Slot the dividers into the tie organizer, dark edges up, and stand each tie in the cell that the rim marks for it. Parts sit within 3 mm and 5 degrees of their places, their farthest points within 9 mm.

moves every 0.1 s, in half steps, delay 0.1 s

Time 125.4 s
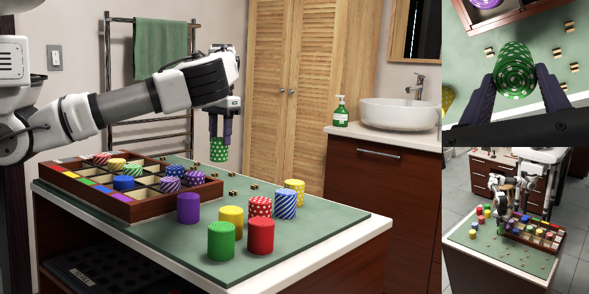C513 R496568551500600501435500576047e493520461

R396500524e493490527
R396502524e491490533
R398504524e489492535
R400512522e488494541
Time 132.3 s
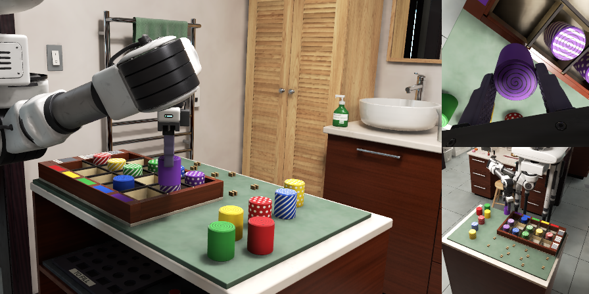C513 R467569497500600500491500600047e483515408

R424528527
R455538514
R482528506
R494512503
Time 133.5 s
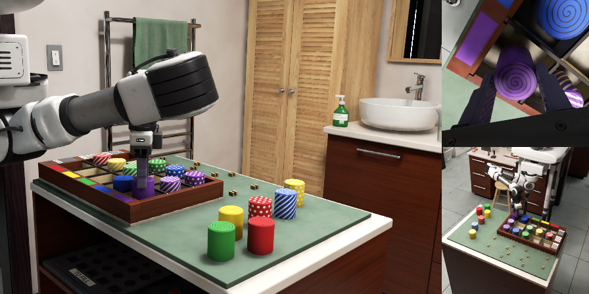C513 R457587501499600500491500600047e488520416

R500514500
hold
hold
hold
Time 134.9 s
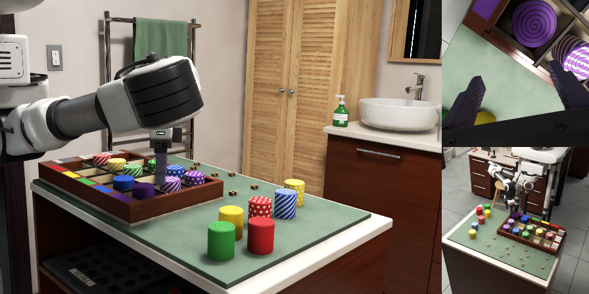C513 R473578491499600500491500600076e481522401

R595498443e469518449
R595500443e472516457
R593502443
R591506443
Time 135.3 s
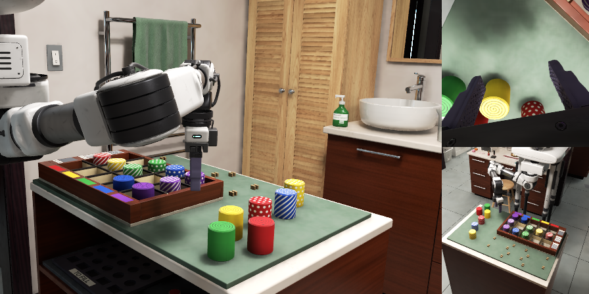C513 R493578480499600501491499600076e475526391

R587512447
R568520459
R546524473e495512490
R521516488
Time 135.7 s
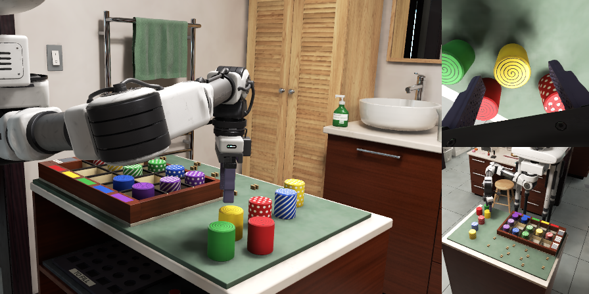C513 R508582471499600501491499600076e473531388

R506506497
hold
hold
R500518500
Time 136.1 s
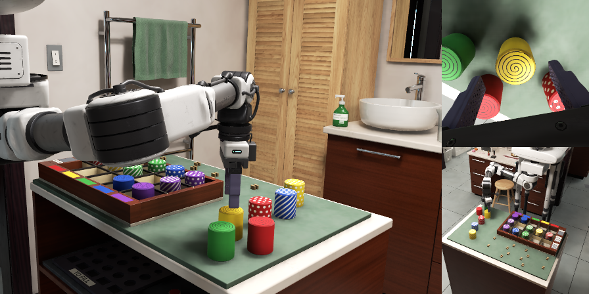C513 R509582471499600501491499600076e473530388

R500536500
R500542500
R500536502
R500522500
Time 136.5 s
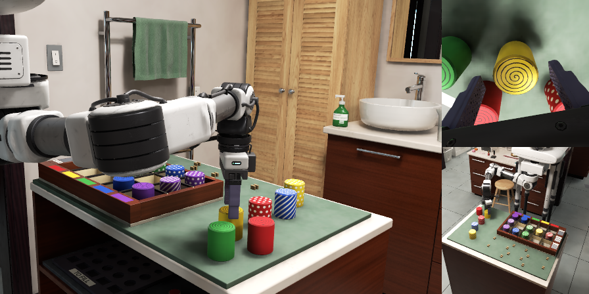C513 R509590471499600501491499600076e474535387

R500508500
hold
R502500500500500500469
R500500500
R500500500
hold
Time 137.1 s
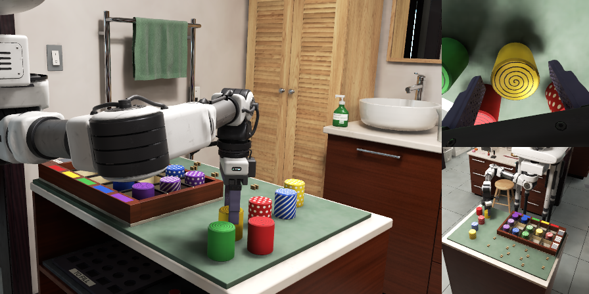C513 R509591471499600501491499600076e474535387

hold
hold
hold
hold
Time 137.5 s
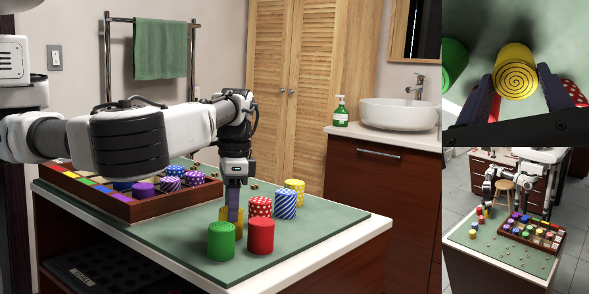C513 R509591471499600501491499600049e474535387

R500496500
R500478500
R496456502500500498497e496470502
R485430512e499460508
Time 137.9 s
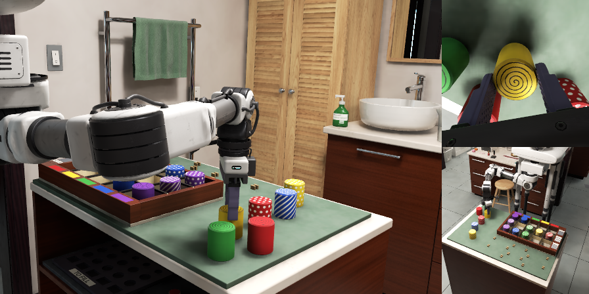C513 R509588471499600500491499600047e474533387

R468416525500500500500e501452514
R448422541e508456523
R433440555e513458529
R422462564e517462534
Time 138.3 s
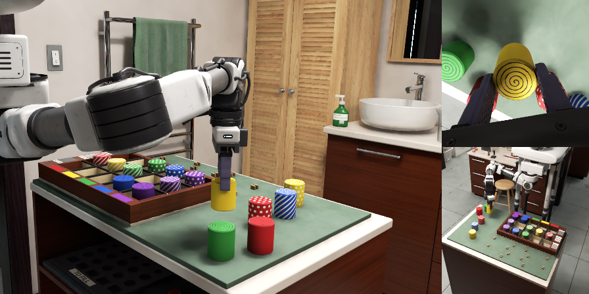C513 R501573477500600500491500600047e475523392

R416480566e522468542
R412492569e527474550
R412498569e528472556
R414500569e528470564
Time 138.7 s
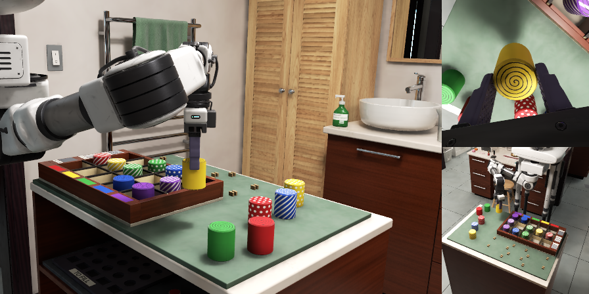C513 R483569490500600500491500600047e480517402

R414500569e531476571
R412500569e542502584
R412500571e541502592
R412500571e540508603
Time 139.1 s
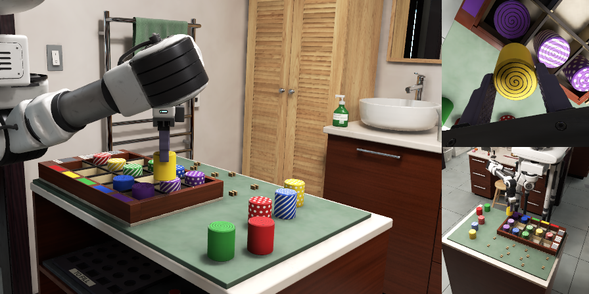C513 R465569504500600499491501600047e487515419

R414500569e533506611
R414500569
R414500569e514498619
R412500569e508508626
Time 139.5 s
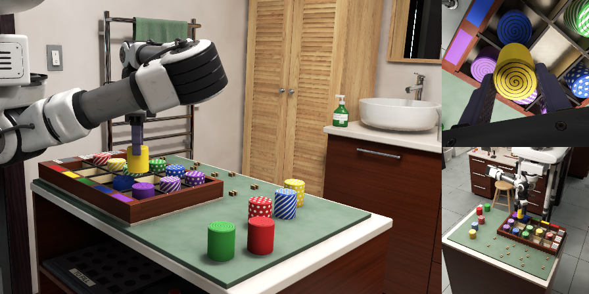C513 R447569518500600499491501600047e492514443

R412502569
R414502569e488502624
R414502569e482514624
R414510569
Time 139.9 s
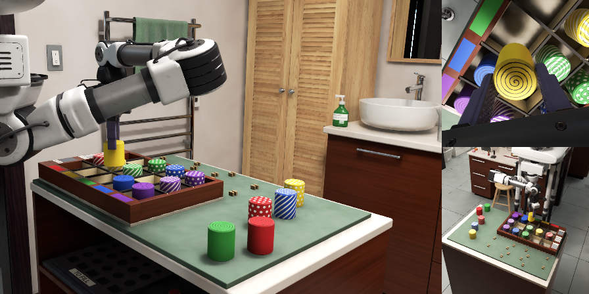C513 R429569532500600499491501600047e490515469

R420520564
R440528546
R464532528
R487522511
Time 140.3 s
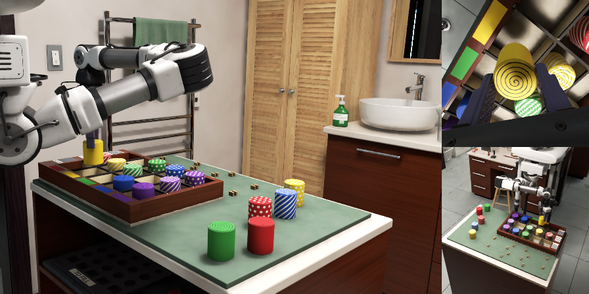C513 R414574543500600499491501600047e484517486

R496510504
hold
hold
R502514500
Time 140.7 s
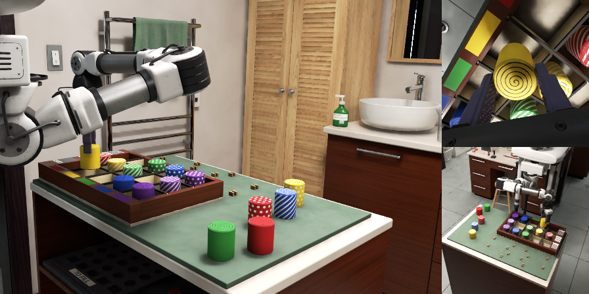C513 R413576544500600499491501600047e484517487

R502532500
R502550500
R500558500e505520506
R500548500
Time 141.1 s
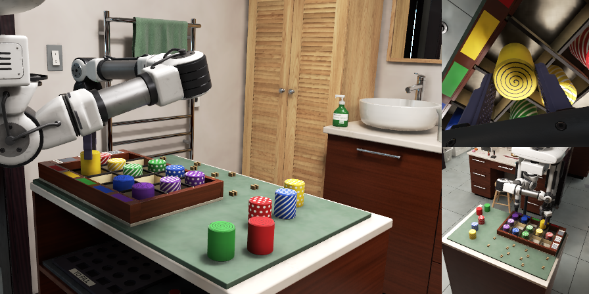C513 R413583544500600499491501600047e485521488

R500530498500500500521
R500514498
hold
hold
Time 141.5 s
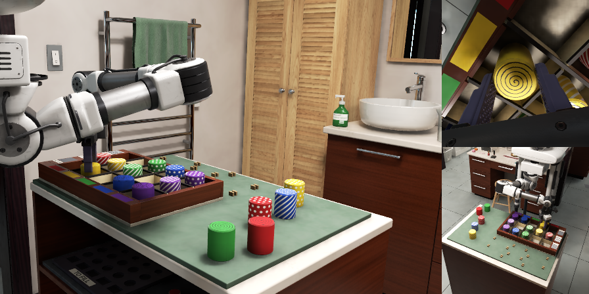C513 R413589544499600499491501600057e485523489

hold
hold
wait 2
R506478497500500500508
R517458492
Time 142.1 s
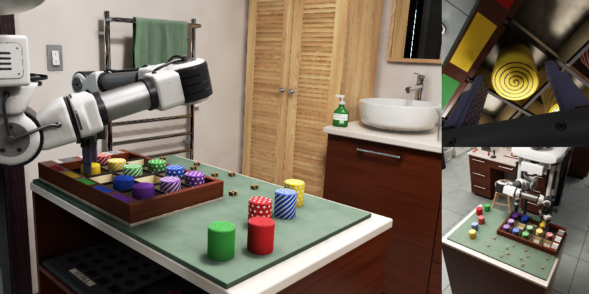C513 R413589544499600499491501600068e485522488

R548450475
R577456460e532488413
R596470451e536496392
R601484446e533510386
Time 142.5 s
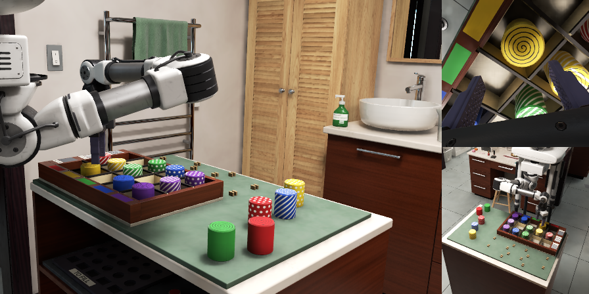C513 R425579538499600500491500600076e491520472

R603494446e527518385
R603498446e519520386
R603500446e511522390
R603500446e506524393
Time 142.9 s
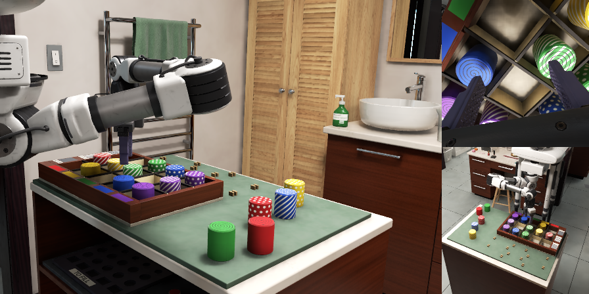C513 R446578527499600500491500600076e495524448

R603500446e498522400
R603500446e493524406
R603500446e488520413
R603500446e484518421
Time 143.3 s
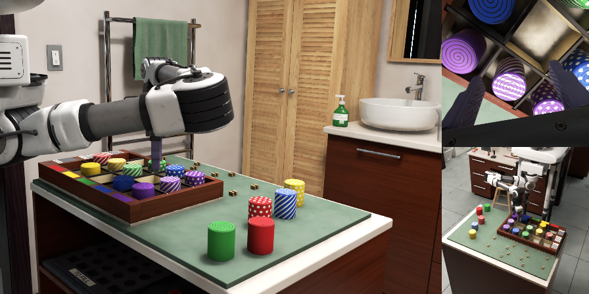C513 R467578517499600500491500600076e494529428

R603500446e483516429
R603500448e482514437
R603502448
R603502446
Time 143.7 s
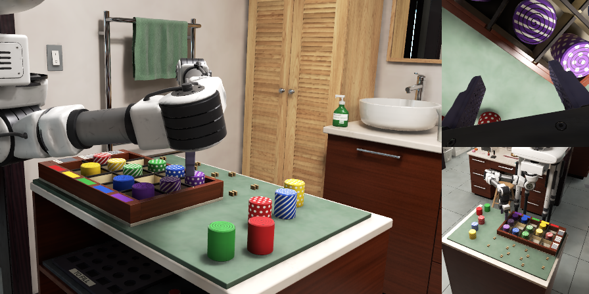C513 R489578506499600500491499600076e491533415

R603500446
R603500446e487508467
R603506446e490504477
R597512448e492506483
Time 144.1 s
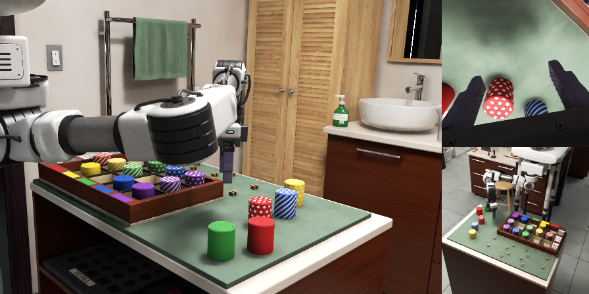C513 R511578495499600501491499600076e488535408

R577520460
R552524475
R525518488
hold
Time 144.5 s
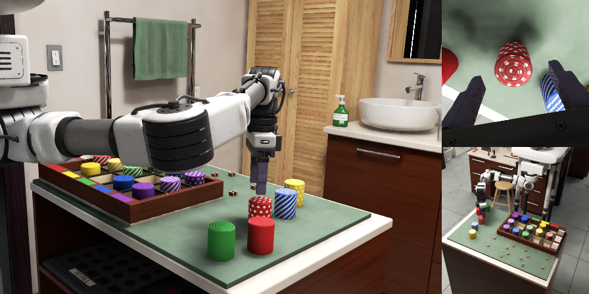C513 R525582488499600501491499600076e488538407

R500500500
hold
R500502502
R500518502
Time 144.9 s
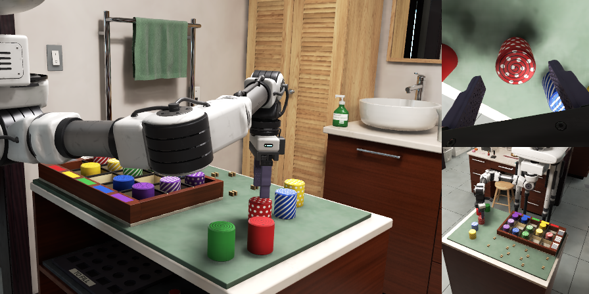C513 R525582488500600501491499600076e488538406

R500534502
R500542500
R500536500
R500522500
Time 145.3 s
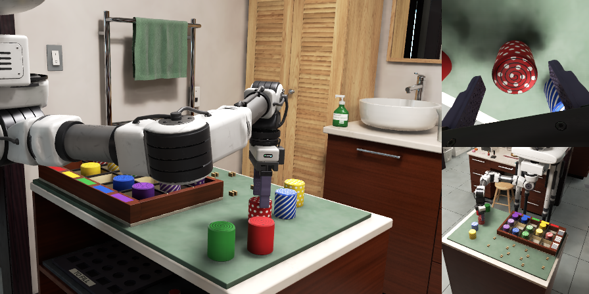C513 R526589488499600501491499600076e488542406

hold
hold
R500500500500500500469
hold
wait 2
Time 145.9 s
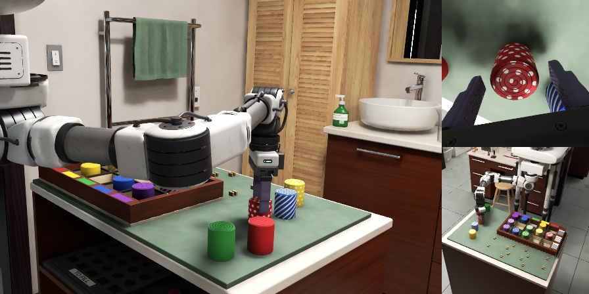C513 R526591488499600501491499600076e488543406

hold
hold
hold
hold
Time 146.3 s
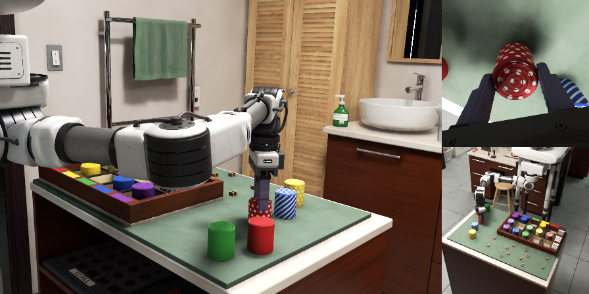C513 R526591488499600501491499600048e488543406

R500496500
R498476500500500500496e498478498
R496452504
R483426516
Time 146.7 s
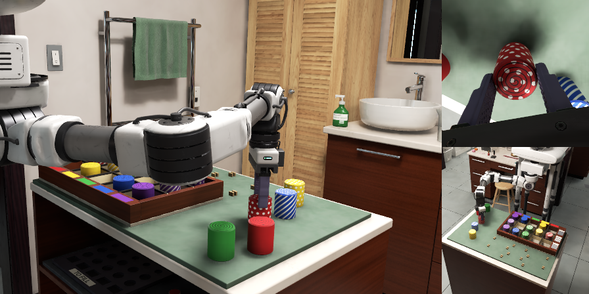C513 R525586488500600501491499600047e488540406

R469412533
R451420553e505434530
R434442569e504426538
R425466578e509446547
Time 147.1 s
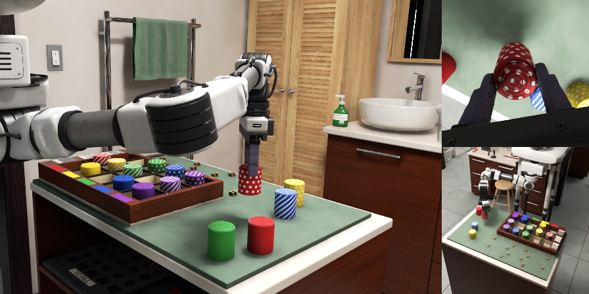C513 R516570498500600500491500600047e489527412

R422484582e515472555
R420494586e518482561
R420498586e517484567
R420500584e515488573
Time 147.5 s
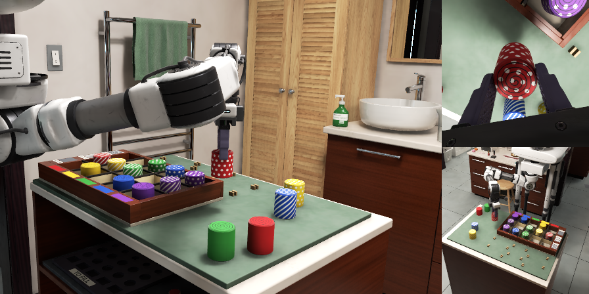C513 R499568515499600500491500600047e492522425

R420500584e514488577
R420500584e510486581
R420498584e506486586
R420500584e505500592
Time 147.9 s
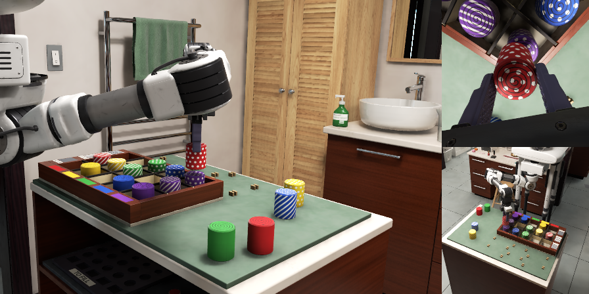C513 R482568532499600500491500600047e494519442

R420500584e501506596
R420500584e494500599
R420500584e486492600
R420500584e479492598
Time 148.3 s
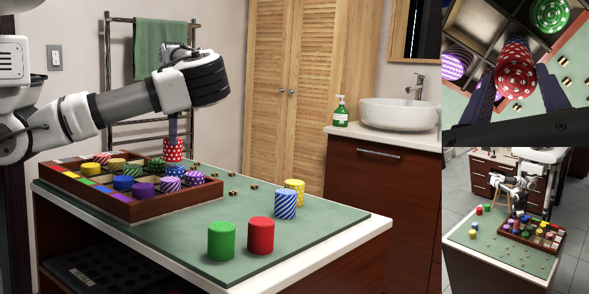C513 R465568549499600500491500600047e493519463

R420500586e473494599
R420500586e465492600
R420498584
R420500582
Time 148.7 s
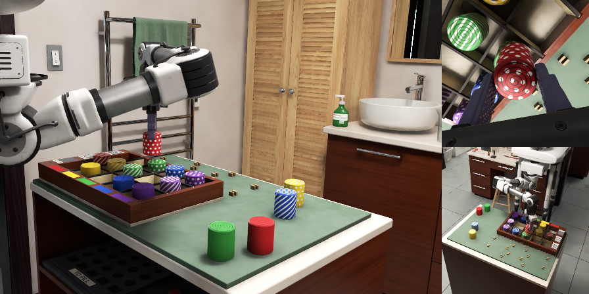C513 R448568566499600499491500600047e485518484

R420502584
R422510584e443504592
R425518580e442506582
R444528560
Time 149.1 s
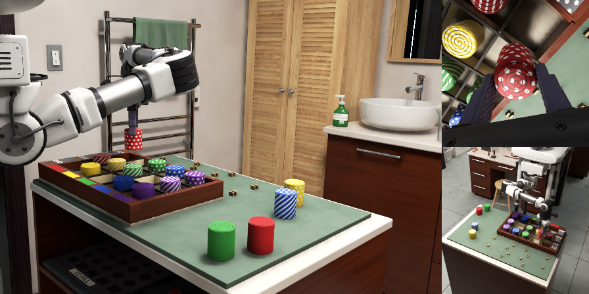C513 R432570583499600499491500600047e474519503

R465534536
R487524515
R496510504
hold
